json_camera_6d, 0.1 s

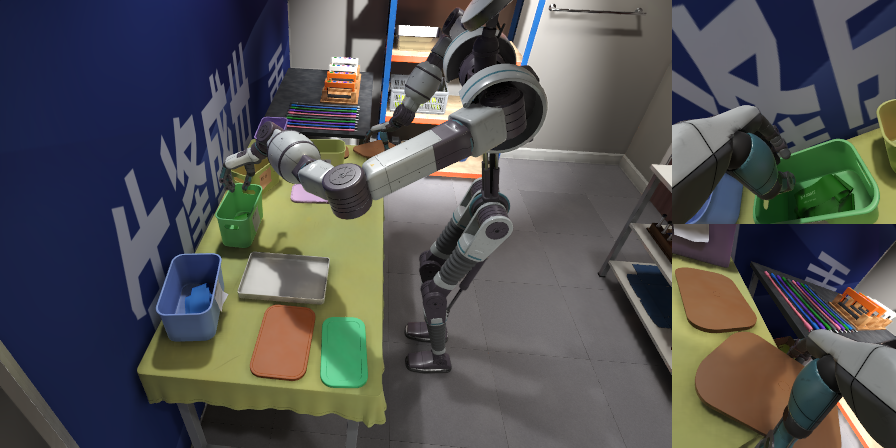R 210 -391 2281, -10 80 59, -64 -50 58, 119, tips 22 -18 149, 30 136 150, 6 135 151. L -357 -141 1613, -14 76 63, 99 4 17, 23, tips 21 -36 153, 30 -79 155, 6 -80 154. Base. Camera 1125, 2 -78 -63
{"right": {"position": [0.210, -0.391, 2.281], "rotation": [-0.758, 0.321, -0.567, -0.644, -0.503, 0.577], "gripper": 0.119, "thumb": [0.022, -0.018, 0.149], "index": [0.030, 0.136, 0.150], "middle": [0.006, 0.135, 0.151]}, "left": {"position": [-0.357, -0.141, 1.613], "rotation": [-0.100, -0.643, 0.759, 0.985, 0.042, 0.166], "gripper": 0.023, "thumb": [0.021, -0.036, 0.153], "index": [0.030, -0.079, 0.155], "middle": [0.006, -0.080, 0.154]}, "base": [0.000, 0.000, 0.000]}

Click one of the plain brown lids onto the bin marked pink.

{"right": {"position": [0.210, -0.391, 2.281], "rotation": [-0.759, 0.321, -0.567, -0.644, -0.503, 0.576], "gripper": 0.117, "thumb": [0.022, -0.008, 0.151], "index": [0.030, 0.126, 0.153], "middle": [0.006, 0.131, 0.152]}, "left": {"position": [-0.357, -0.142, 1.613], "rotation": [-0.100, -0.643, 0.759, 0.985, 0.043, 0.167], "gripper": 0.022, "thumb": [0.021, -0.036, 0.153], "index": [0.030, -0.079, 0.155], "middle": [0.006, -0.080, 0.154]}, "base": [0.000, 0.000, 0.000]}
